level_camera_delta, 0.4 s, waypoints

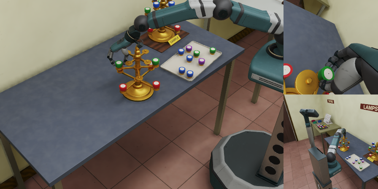R -112 1046 1431, 0 100 0, -100 0 0, 31, tips 16 24 124, 24 70 125, 6 70 125. Base. Camera 1240, 0 66 75, 100 0 0

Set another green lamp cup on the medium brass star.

R500484501500500500517t500488500i499511500m500512500 B500500500
